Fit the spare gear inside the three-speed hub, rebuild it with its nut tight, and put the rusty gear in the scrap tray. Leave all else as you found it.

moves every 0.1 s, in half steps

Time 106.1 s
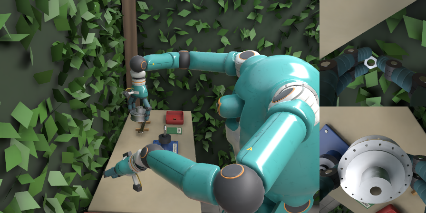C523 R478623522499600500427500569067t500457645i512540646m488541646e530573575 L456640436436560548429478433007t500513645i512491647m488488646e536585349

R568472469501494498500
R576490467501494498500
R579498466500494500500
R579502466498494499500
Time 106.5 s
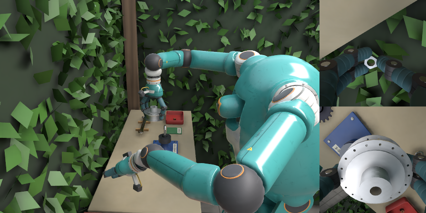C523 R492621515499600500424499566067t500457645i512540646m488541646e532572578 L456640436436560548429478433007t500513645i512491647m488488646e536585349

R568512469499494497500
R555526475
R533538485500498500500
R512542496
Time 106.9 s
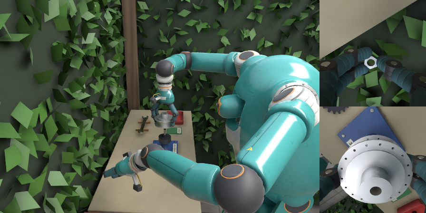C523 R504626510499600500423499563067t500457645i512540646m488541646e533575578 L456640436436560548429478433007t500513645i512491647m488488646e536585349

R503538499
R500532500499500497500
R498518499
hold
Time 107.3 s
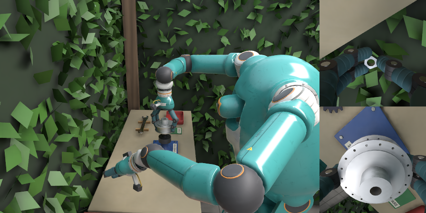C523 R504633509500600500422501563067t500457645i512540646m488541646e533579578 L456640436436560548429478433007t500513645i512491647m488488646e536585349

hold
hold
R501502498
R501506498502500501500
R502510497
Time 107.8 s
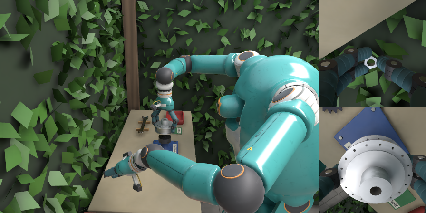C523 R504634509500600500422500563067t500457645i512540646m488541646e533579578 L456640436436560548429478433007t500513645i512491647m488488646e536585349

R500512496
R499516497
R499518502
R501524503
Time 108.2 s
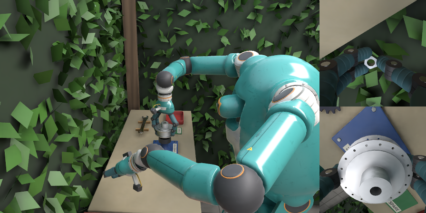C523 R504638509500600500422500563067t500457645i512540646m488541646e533581578 L456640436436560548429478433007t500513645i512491647m488488646e536585349

R500530500
R499534497
R500530500
R500524500
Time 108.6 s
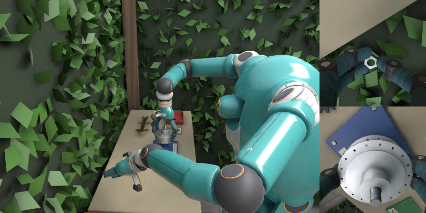C523 R504645509500600500422500563067t500457645i512540646m488541646e534585577 L456640436436560548429478433007t500513645i512491647m488488646e536585349

R500514500
hold
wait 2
R500502500t500515499i500488499m500484499
Rt500505503i500496503m500496503
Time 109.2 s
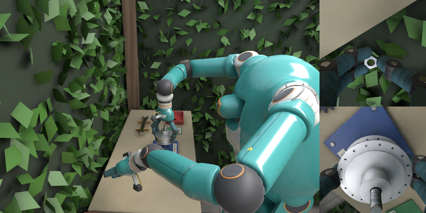C523 R504646509500600500422500563067t500456645i512539646m488541646e534586577 L456640436436560548429478433007t500513645i512491647m488488646e536585349

Rt500487505i500513504m500509504
Rt500475502i500530502m500527502
Rt500472498i500528499m500530498
Rt500482497m500523497
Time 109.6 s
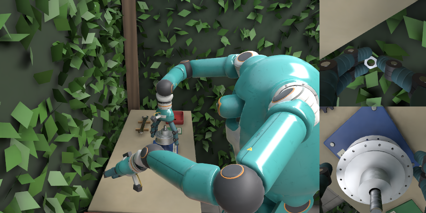C523 R504647509500600500422500563118t500431648i512566649m488567648e534586577 L456640436436560548429478433007t500513645i512491647m488488646e536585349

Rt500491497i500511497
Rt500496499
Rt500496499
R500492500t500510500i500491500m500492500
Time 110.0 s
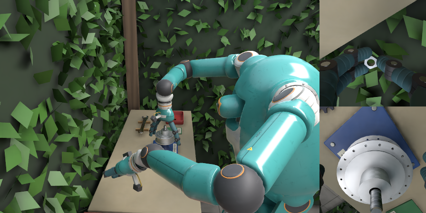C523 R504646509500600500422500563126t500425646i512573647m488574647e534586577 L456640436436560548429478433007t500513645i512491647m488488646e536585349

R500478500t500512500i500488500m500488500
R500452500i500489500m500489500
R500424500t500508499i500490499m500490499
R499412490t500507499i500489499m500489499
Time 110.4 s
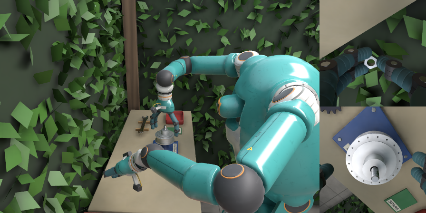C523 R504634509500600500422500563103t500439646i512558647m488559647e533581578 L456640436436560548429478433007t500513645i512491647m488488646e536585349

R498414468t500506500i500489500m500489500
R497440440t500506500i500488500m500488500
R495480413t500507500i500487495m500487496
R493510395t500508500i500488492m500488493
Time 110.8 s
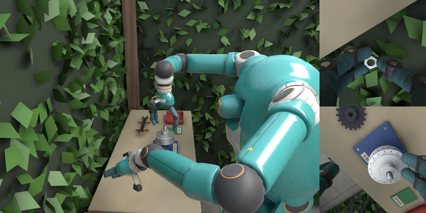C523 R503624493500600500422500563079t500447646i512542644m488543645e525575567 L456640436436560548429478433007t500513645i512491647m488488646e536585349

R493520393t500508500i500487485m500487486
R493538407t500508497i500489488m500488487
R497568432497500501500t500509494i500496493m500491491
R499592462t500509490i500497497m500497496
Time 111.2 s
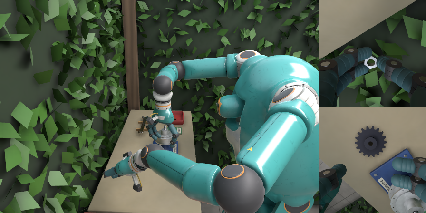C523 R502636475500600500422500563056t500458642i512531631m488530631e519581549 L456640436436560548429478433007t500513645i512491647m488488646e536585349

R499598486t500511488i500497499m500498499
R499584497t500511489
R500558500t500507498m500497499
R500532500t500502503i500495498m500494498
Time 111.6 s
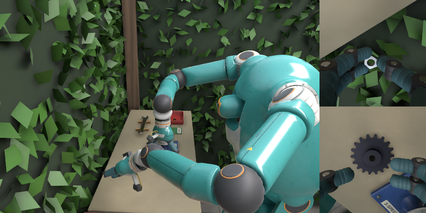C523 R502652475500600500422500563042t500469632i512528631m488528630e520590547 L456640436436560548429478433007t500513645i512491647m488488646e536585349

Rt500497502i500499500m500499500
Rt500500496i500501500m500501501
Rt500502495i500502501
Rt500500497
R500506500t500502499i500497499m500497499
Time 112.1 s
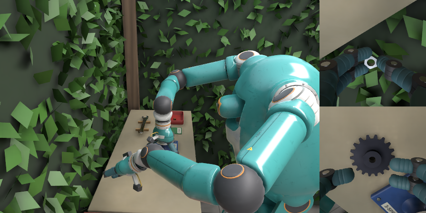C523 R502652475500600500422500563041t500469630i512528630m488527631e520591547 L456640436436560548429478433007t500513645i512491647m488488646e536585349

R502518501i500501500m500501500
R503530499i500501500m500501500
R501540498
R500538500
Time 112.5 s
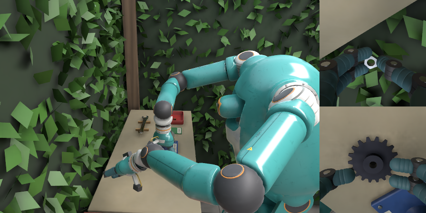C523 R502658474500600500422500563041t500470630i512528630m488528631e521594547 L456640436436560548429478433007t500513645i512491647m488488646e536585349

R500528500
R500514500
hold
hold
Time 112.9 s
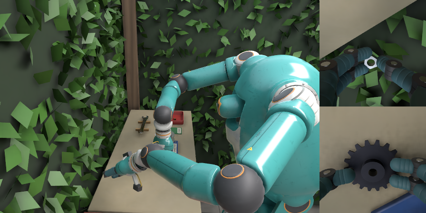C523 R502662474500600500422500563041t500470630i512528630m488528631e522596546 L456640436436560548429478433007t500513645i512491647m488488646e536585349

Rt500505500i500496500m500496500
Ri500495500m500495500
Rt500505500m500495500
Rt500503500i500495500m500495500
Rt500502500i500495500m500495500
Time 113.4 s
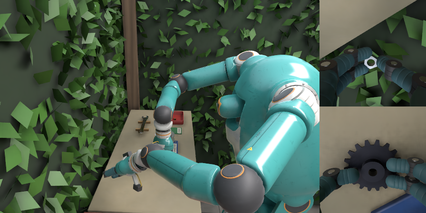C523 R502662475500600500422500563031t500476630i512523630m488523630e522596546 L456640436436560548429478433007t500513645i512491647m488488646e536585349

Rt500502500m500495500
Rt500503499i500495500m500495500
Rt500504499i500495500m500495500
Rt500504500m500501500
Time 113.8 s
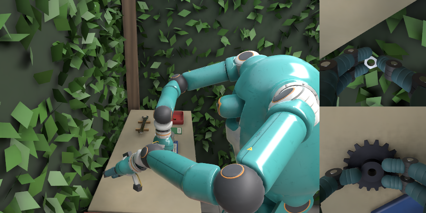C523 R502662475500600500422500563023t500478629i512518630m488518631e522596546 L456640436436560548429478433007t500513645i512491647m488488646e536585349

Rt500499500i500495500m500501500
R500502500t500500499i500500501m500499499
Rt500502498i500498499m500497499
Rt500505498i500498498m500495498
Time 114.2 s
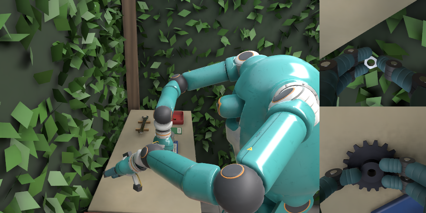C523 R502662475500600500422500563022t500478629i512516631m488518630e522596546 L456640436436560548429478433007t500513645i512491647m488488646e536585349

Ri500497498
Rt500505498m500495498
hold
Ri500496498
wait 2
R500486500t500506498m500494498
R500468500
R499444502
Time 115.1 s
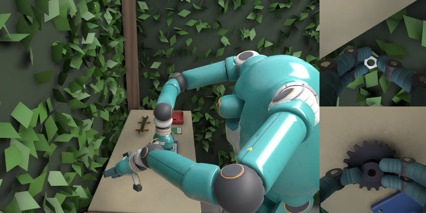C523 R502658475500600500422500563022t500478630i512516631m488518631e521594547 L456640436436560548429478433007t500513645i512491647m488488646e536585349

R500426500t500506497
R500418500
R500416500
R498414503
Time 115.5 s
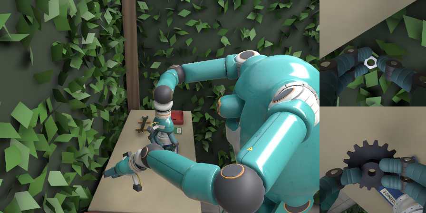C523 R502639475500600499422500563022t500478630i512516631m488518631e519585548 L456640436436560548429478433007t500513645i512491647m488488646e536585349

R500418507
R502428527
R503440549
R503464568
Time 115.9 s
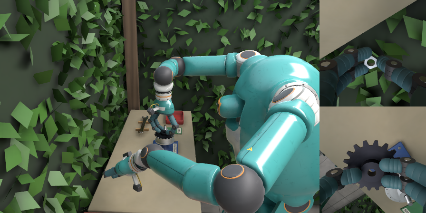C523 R502626480500600499423500563022t500478630i512516631m488518631e519576553 L456640436436560548429478433007t500513645i512491647m488488646e536585349

R502486581
R504496586
R506500583
R505504580
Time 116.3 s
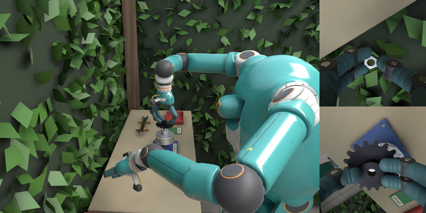C523 R503624501500600499422500563021t500478630i512516631m488518631e527575570 L456640436436560548429478433007t500513645i512491647m488488646e536585349

R503510572
R503518546
R500524519
R500516504
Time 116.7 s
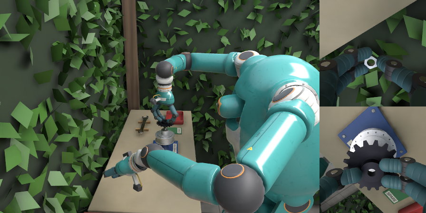C523 R504628509500600499422501563021t500478630i512516631m488518631e533576578 L456640436436560548429478433007t500513645i512491647m488488646e536585349

hold
Rt500506496i500497499
hold
R500500500
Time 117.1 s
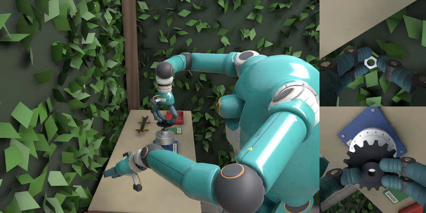C523 R504628509500600499422500563022t500479630i512516631m488518631e533576578 L456640436436560548429478433007t500513645i512491647m488488646e536585349

R497504501502500497500
R497508501502500492500
R498510499500500493500
R500514500500500496500
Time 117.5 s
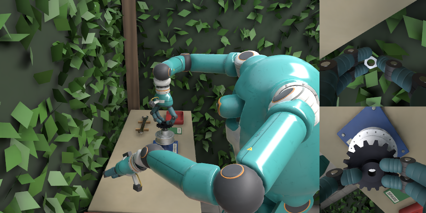C523 R504630510504600500423503563022t500479629i512516631m488518631e532577577 L456640436436560548429478433007t500513645i512491647m488488646e536585349

R500522500
R500524500
R500520500
R500514500
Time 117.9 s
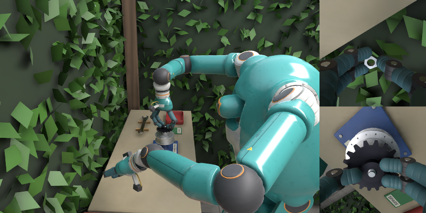C523 R504635510505600501423503563022t500479629i512516631m488518631e532580577 L456640436436560548429478433007t500513645i512491647m488488646e536585349

R500508500
hold
hold
Rt500505498i500498499m500495497 L507496511500498496500
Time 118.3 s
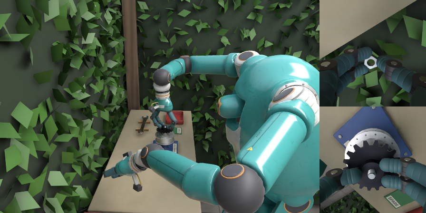C523 R504635510505600501423503563022t500479629i512516631m488518631e533580577 L456640436436560548429478433007t500513645i512491647m488488646e536585349

Rt500502499i500499500m500498499 L517492526498498492500
R500498500t500499500i500501500m500501500 L530484551494494482500
R500492500t500498499i500503500m500503500 L542478570492492474500e454486542
R500468500t500496500i500504500m500504500 L549472581490490470500t500491496m500507497e441482558
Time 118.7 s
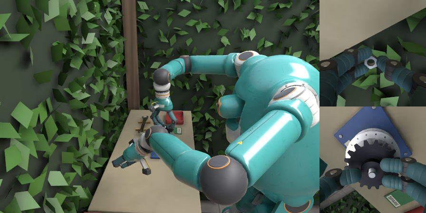C523 R504634510505600501423503563024t500477629i512517631m488519631e532580577 L464636448444571542430486430006t500513645i512491647m488488646e530584355

R497448505t500497500i500506500m500504500 L553472586488488469500e438484572
R487442525499494502500t500499500i500504500 L555472587488488469500t500490496i500506498m500508497e438484584
R477450549499488502500t500501500m500501500 L552474588488488469500t500492496i500505498m500507497e441482593
R466476575500484500500 L552474588487486471500e445482602
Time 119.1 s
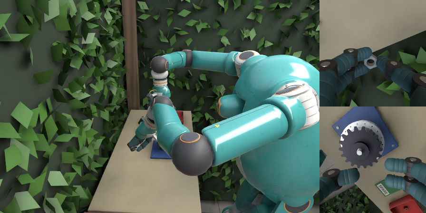C523 R500622517504600500419503558029t500476629i512522631m488522631e534573580 L477631467459586531434496425006t500513645i512491647m488487646e517580373

R455500590499480502500 L552472588487486471500t500492497e451478608
R453514598499478502500t500501500 L552474588487486471500e458478615
R454512596499478502500 L550474587486486473500e471478618
R454510596499478502500 L552472588486486473500e482476622
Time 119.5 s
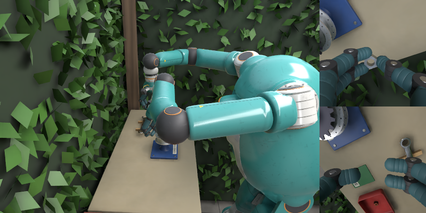C523 R490625539503600500411503545028t500477629i512522631m488522631e542572589 L489625486476595518443501418006t500513645i512491647m488488646e508576398

R452512595499478502500 L552472588486484473500
R454516596499478502500 L550476587485484475500
R453522593500476504500 L549478586484486476500
R459540583500474504500 L543484573486488480500
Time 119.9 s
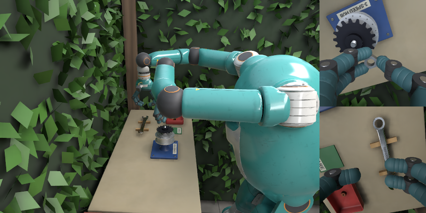C523 R480629560502600499404502528028t500477629i512522631m488522631e547572592 L501620505494600505452501412006t500513645i512491647m488488646e509571425

R466564571501472503500 L534494556489490484500
R476582544501474503500 L518510532495494490500
R488586521500478504500 L507522516
R496568507501484503500 L502518504
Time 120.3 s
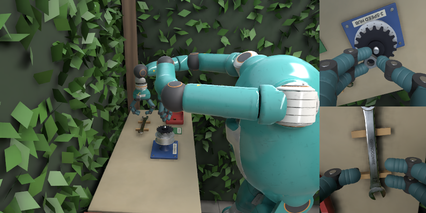C523 R476645568501600499401501512028t500477629i512522631m488522631e547579591 L505622511500600500456501410006t500513645i512491647m488488646e512571437

R499542502501490503500 L500506500
R500520500
hold
hold
hold
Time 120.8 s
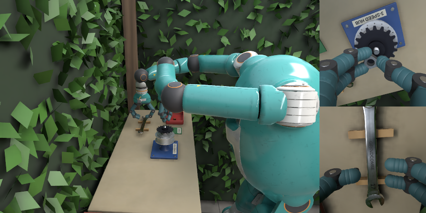C523 R476650569500600500400500507028t500477629i512522631m488522631e547582591 L505623511500600501456501410006t500513645i512491647m488488646e512571437

Rt500498503i500502502m500502502
Rt500487511i500513510m500513510
Rt500471517i500532517m500532517
Rt500455513i500540514m500540514
Rt500463506i500536506m500535506
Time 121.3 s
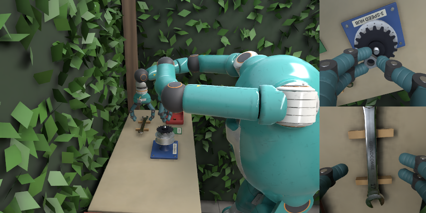C523 R476650569500600500400500508082t500450646i512549647m488550647e547582591 L505623511500600501456501410006t500513645i512491647m488488646e512571436

Rt500476500
Rt500489498i500513498m500513498
Rt500495499i500507499
hold
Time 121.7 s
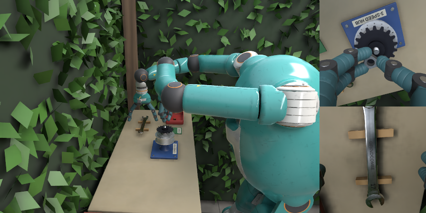C523 R476650569500600500400500508126t500426646i512573647m488572647e547582591 L505623511500600501456501410006t500513645i512491647m488488646e512571436

hold
Rt500509500i500491500m500492500 L499508495
R500498500t500512500i500488500m500487500 L498516492
Rt500511500i500488500m500488500 L498522492
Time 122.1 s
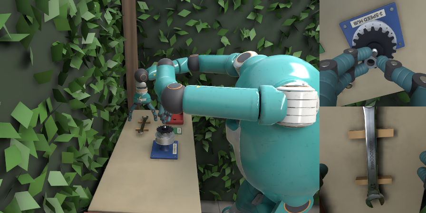C523 R476650569500600500400500508117t500432646i512566647m488566647e547582591 L505624510500600501456501410006t500513645i512491647m488488646e511572435

Rt500509500i500489500m500489500 L497522493
Rt500507500i500489500m500488500 L498520496
Rt500506500i500489500m500488500 L498514499
Rt500506500i500489500m500488500 L500508500
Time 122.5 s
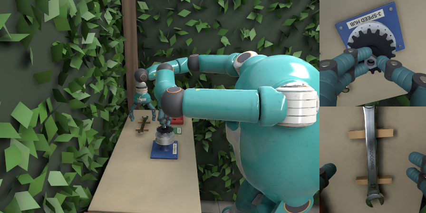C523 R476650569500600500400500508096t500441646i512555647m488554647e547581591 L505628509500600501456501410006t500513645i512491647m488488646e511575434

Rt500506500i500489500m500488500 L500506500
Rt500507500i500488500m500488500
Rt500508500i500488500m500488500
Rt500509500i500488500m500488500 Lt500490496i500507498
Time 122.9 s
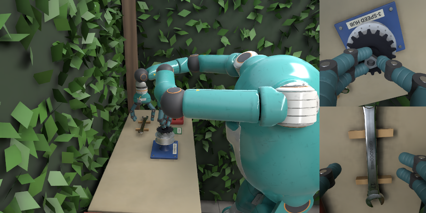C523 R476650569500600500400500508073t500450646i512540647m488539647e547581591 L505629509500600501456501410006t500513645i512491647m488488645e511575434

Rt500509500i500488500m500488500 Lt500489495i500508497m500508497
Rt500509500i500488500m500488500 Lt500488495m500509497
Rt500509500i500488500m500495500
Rt500511500i500494500m500494500 L500502500500524500500
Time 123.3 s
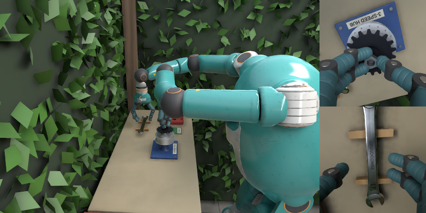C523 R476650569500600500400500508052t500459646i512528647m488527647e547582591 L505629509500600501456501410006t500513645i512491647m488488645e511575434

Rt500512500i500495500m500496500 L499502502500568500500
Rt500513500 L499502502500598500500
Rt500503499i500497499 L499502502500608500500
Rt500505498i500495499m500495499 L499502502499610497500
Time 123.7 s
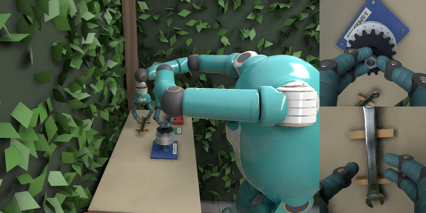C523 R476650569500600500400500508032t500473646i512522647m488522647e547582591 L504629509500600501411501454006t500513645i512491647m488488645e511574434

Rt500503499i500499500m500499500 L501502503499610497500
Rt500507499i500498499m500497499 L501502503500608500500
Rt500508499i500496499m500496499 L501502503500608500500
Rt500499500i500501500m500501500 L503500502500608500500
